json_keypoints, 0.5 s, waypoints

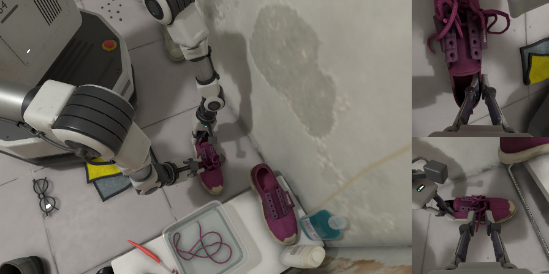R 583 -110 120, 49 57 -66, 59 -78 -23, 20. L 541 3 60, -12 -31 -94, -85 -46 26, 4. Camera 648 -360 947, -8 40 -91, 95 32 5
{"right": {"points": [524.3, -178.3, 199.4, 571.3, -94.7, 124.5, 595.0, -125.8, 115.3]}, "left": {"points": [555.6, 40.2, 173.5, 530.7, -2.6, 63.6, 550.8, 8.4, 57.3]}}

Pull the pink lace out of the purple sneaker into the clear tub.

{"right": {"points": [513.9, -168.0, 170.6, 561.2, -84.5, 95.8, 584.8, -115.7, 86.7]}, "left": {"points": [554.8, 40.3, 171.4, 531.6, -2.3, 61.1, 548.8, 7.1, 55.7]}}
